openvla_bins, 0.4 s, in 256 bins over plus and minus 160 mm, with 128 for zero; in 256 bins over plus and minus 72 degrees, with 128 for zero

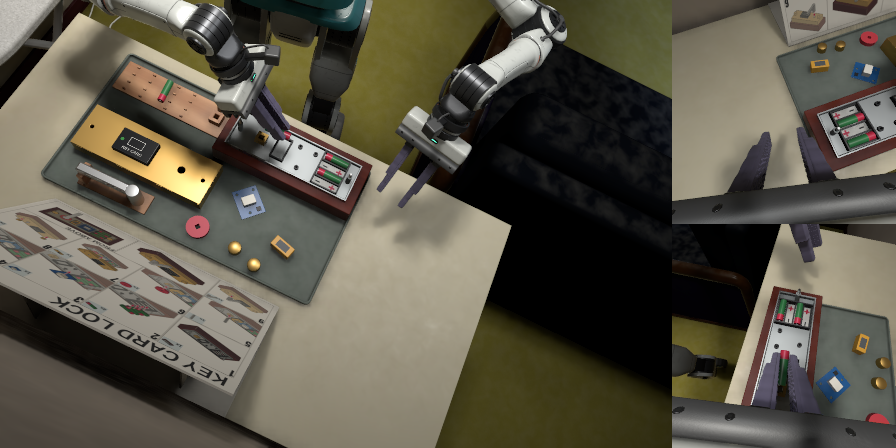R -111 -187 1014, 34 45 82, -35 88 -33, 14. L 115 -62 1018, -44 64 63, -79 -61 6, 41. Base. Camera 1044, 16 -30 -94

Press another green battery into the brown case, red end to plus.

189 158 137 127 129 133 18 128 128 128 128 128 128 81 128 128 128
